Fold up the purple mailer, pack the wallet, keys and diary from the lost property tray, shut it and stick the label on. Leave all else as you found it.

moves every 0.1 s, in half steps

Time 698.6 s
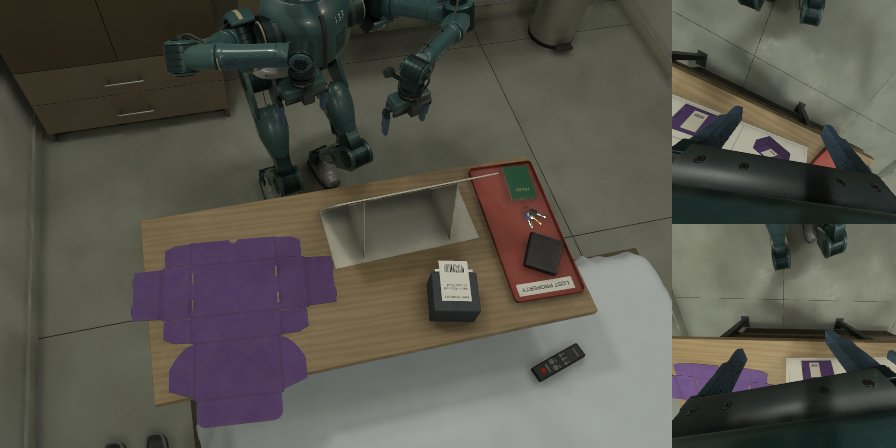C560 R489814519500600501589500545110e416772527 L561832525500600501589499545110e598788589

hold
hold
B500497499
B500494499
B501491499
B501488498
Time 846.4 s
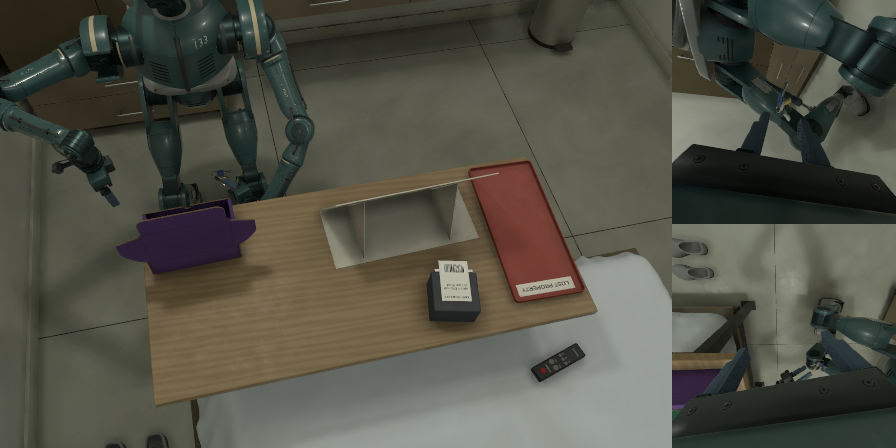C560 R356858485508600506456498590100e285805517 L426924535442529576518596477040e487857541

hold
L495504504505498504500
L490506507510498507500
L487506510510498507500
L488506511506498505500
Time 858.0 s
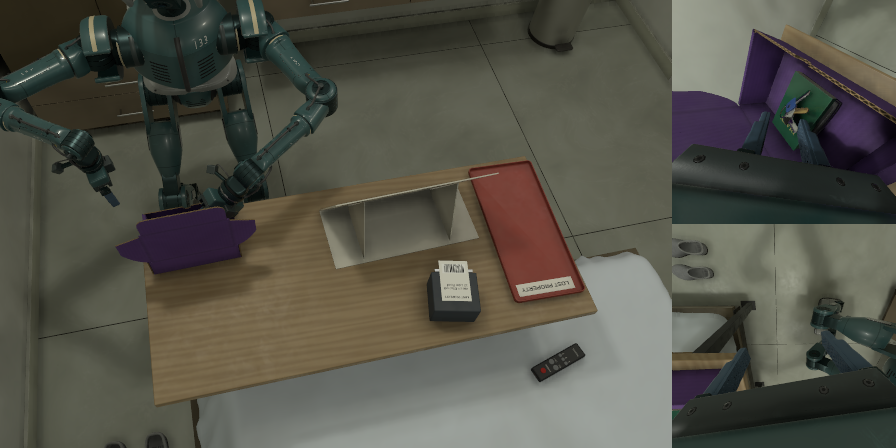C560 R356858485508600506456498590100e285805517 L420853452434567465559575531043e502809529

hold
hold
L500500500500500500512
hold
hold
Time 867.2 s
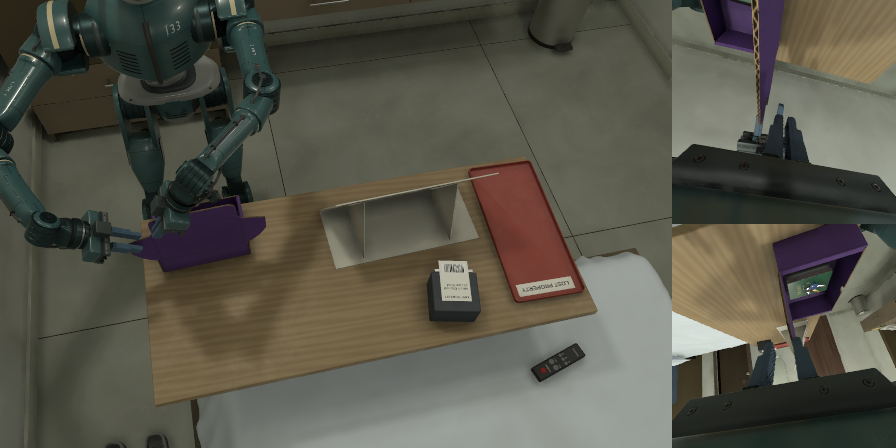C560 R396818421576562519478498597025e309785470 L409803419449585487523499403005e467768493

R537576515500500507475
R528578514502498509500
hold
hold
hold
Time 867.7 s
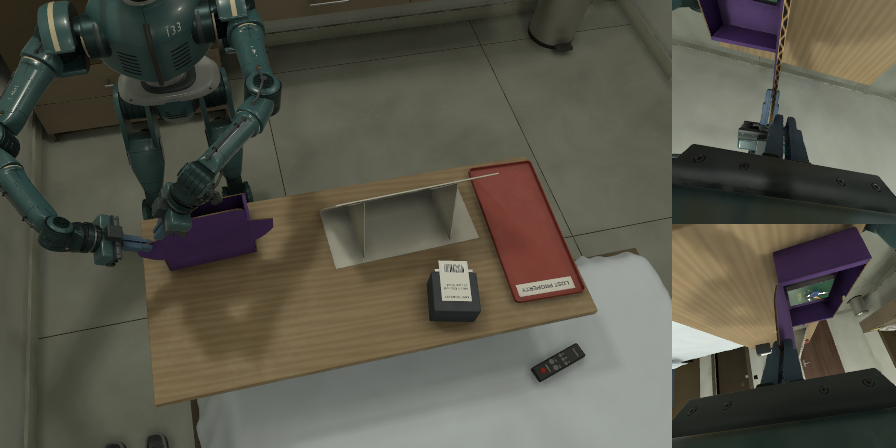C560 R400824422575562520477496597003e311787469 L409804419449585487523499403005e467768494

hold
hold
hold
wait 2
L500502497
hold
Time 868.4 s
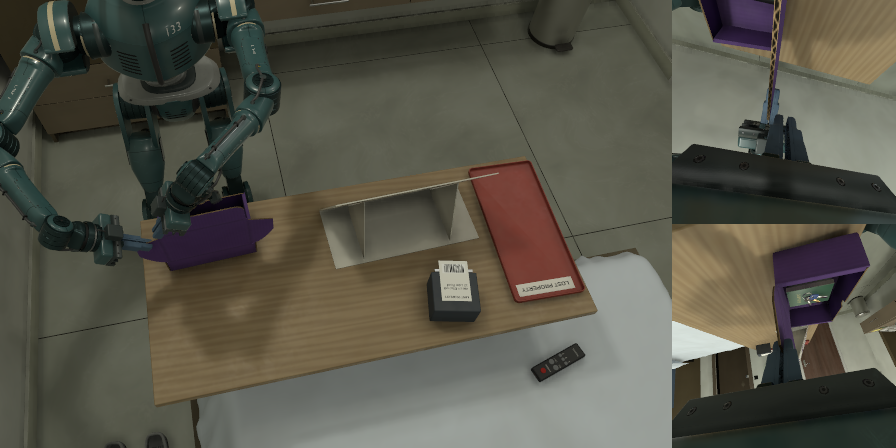C560 R400824423575563520477497597002e311787469 L409803419449585487523499403005e467768493

L501504494
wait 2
L502502496
hold
L500502500
L497498515
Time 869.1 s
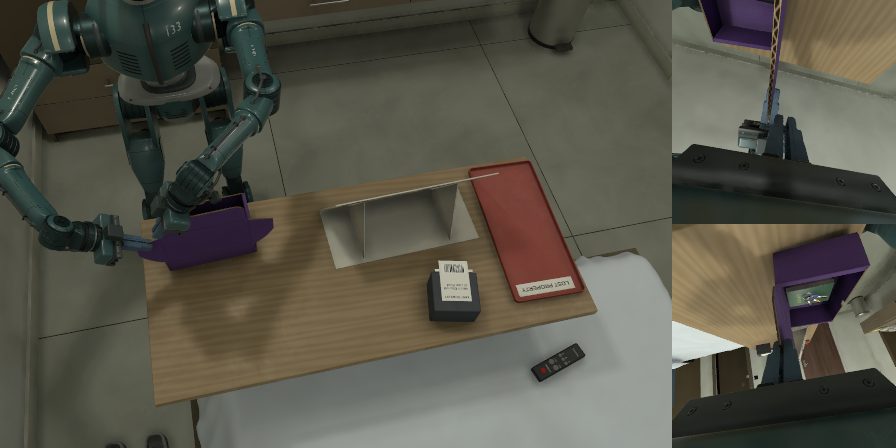C560 R400824423575563520477497597002e311787469 L409803420449585487523499403005e467768493

L494494535
L491500544
L490508546e542498516
L491520544e535500513
Re503502500 L492530542
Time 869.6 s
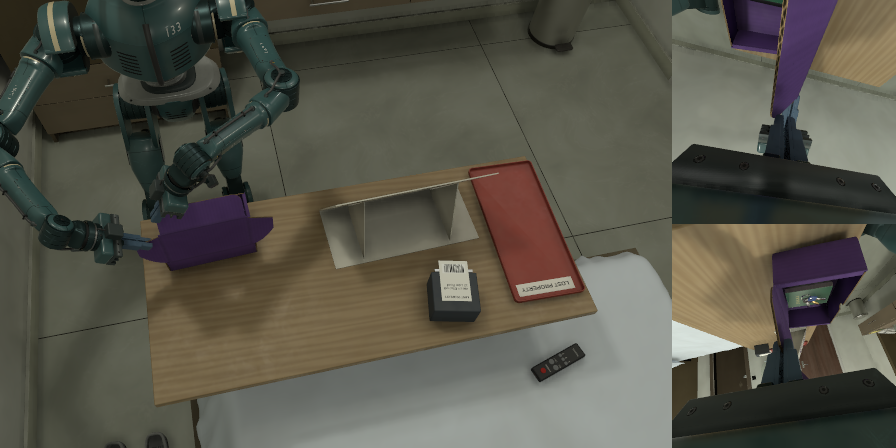C560 R400824423575563520476498597002e311788469 L406805431449585486524498403004e478768497

L494540532
L495548524
L498554514
L501550504
L503534500
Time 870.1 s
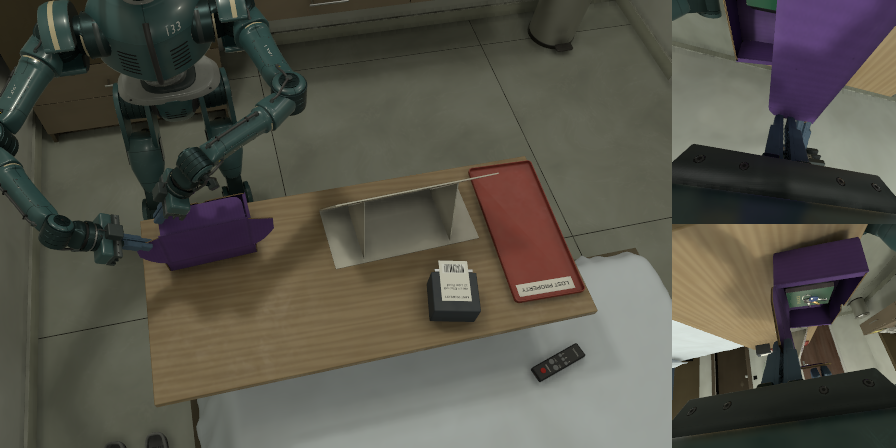C560 R400824423575563520477498597002e311787469 L405816436448584487523499403005e482773499

L504512499
L512478493
L523446487502500499540
L537436489502500499540
R504530505501500504526 L549446498503500500540
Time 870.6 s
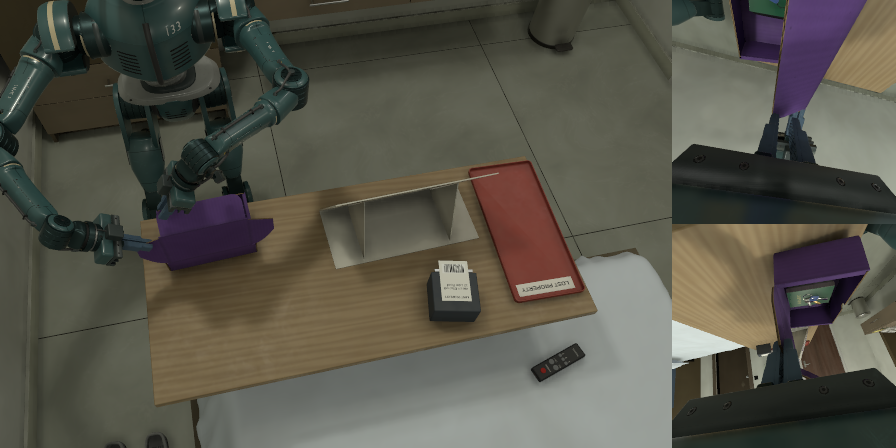C560 R400824423575563519477497597002e311787469 L411805435449585487523500403020e483769500

L570466509501500502540e542480526
L589482520
L595486528
R496494501 L594488531503500500500
R481492495499500508500 L595492528
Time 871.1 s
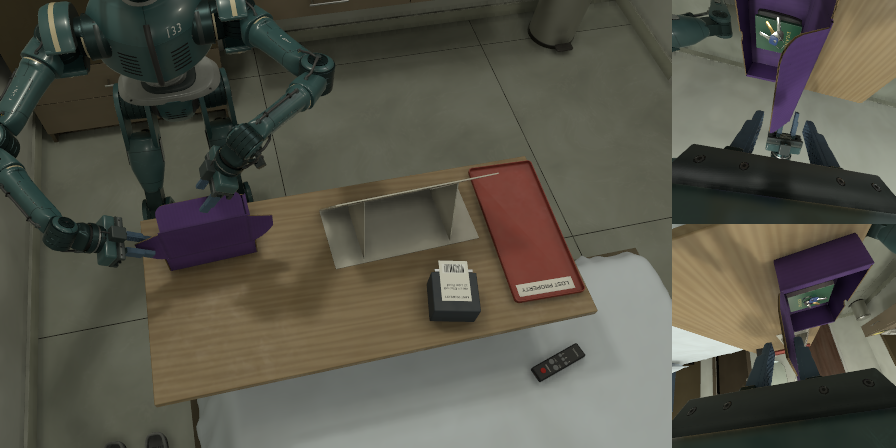C560 R400827423573565520477497597028e311788469 L435799442448585488523501403055e498768510

R467486490498500517500 L592494525e548496546
R460484490496500521500 L583506517
R458482492496498521500 L574520501
R460484490496498521500 L562540483503500500500
R460484488495500519500 L553552470503500500500
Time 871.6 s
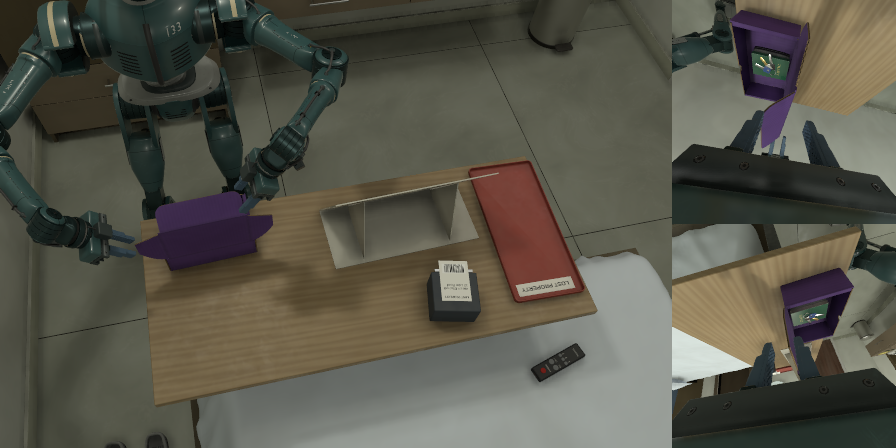C560 R389823420560578517477496597028e309780469 L456805442447584489523502403055e507770519

R460484490495500519500 L549558468504500499500
R463484491496498518500 L544554469
R478490494498498511500 L527534479
R494498499499500506500
R498500501 L500500500
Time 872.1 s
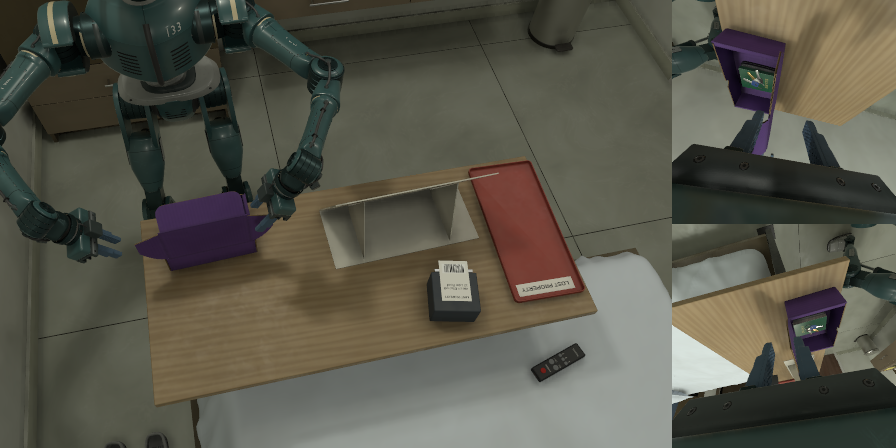C560 R383820419550585515477496597028e308775469 L463814437448585491523504403055e504775515

R500500500500500500500
hold
hold
hold
L498498501
R502502499
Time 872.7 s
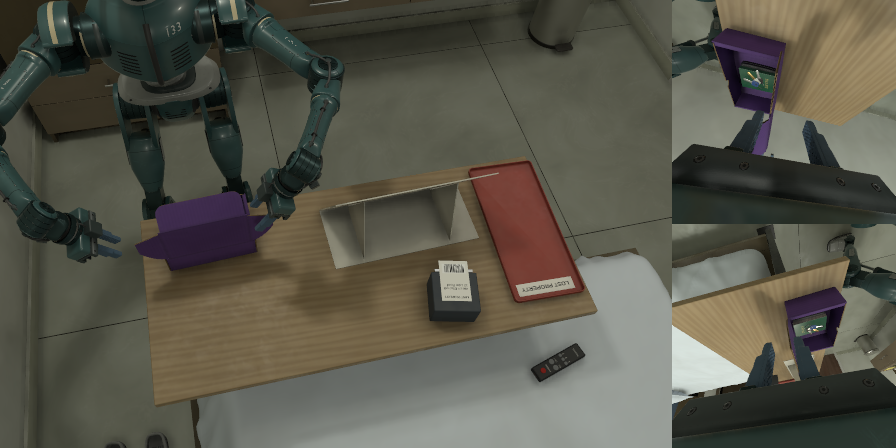C560 R383820419551585515477496597028e308775469 L463814437448585491523504403055e504775516

hold
hold
hold
R513498507e503492498 L511508512500500497500
R529496515500498500500e509492496 L523516520502500493500
R536494518e517496492 L527518522504498492500
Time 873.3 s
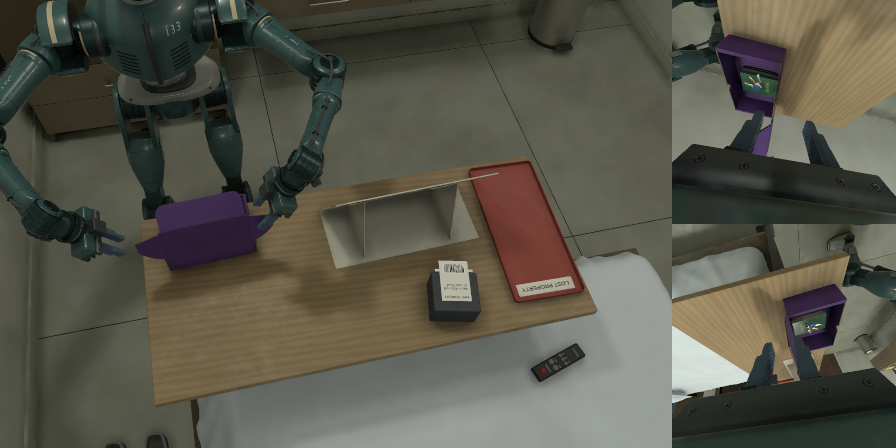C560 R386819420551585515476496597028e310774469 L466815440450586491523504403055e506775518

R535496516503498500492e518496494 L526518521504498492465
R531500514 L521518517502498493500
R530506513 L511522514502500496500
R526518511 L498530507502500496500
R523528507 L487534500
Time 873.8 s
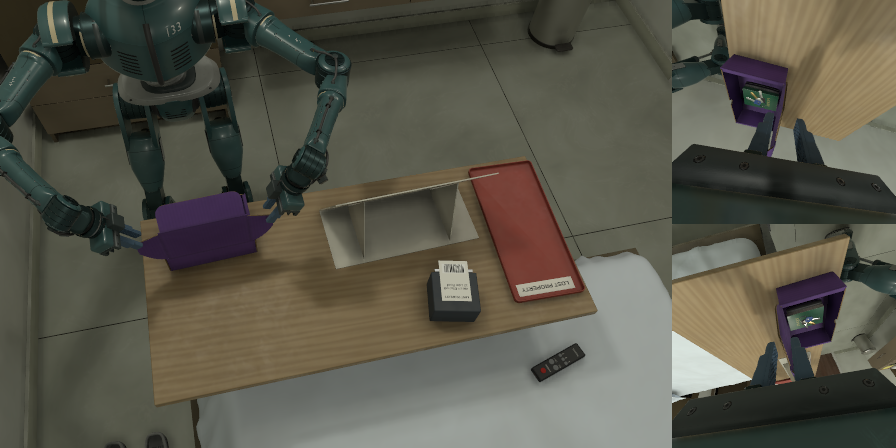C560 R395821424550585517476495597020e314775467 L469821444455589493525505403025e509777521

R519534505 L482534496500500500500e496504495
R516532505500500500480 L485530497500500500480e497506500
R511520504 L492518499e498506497
hold
hold
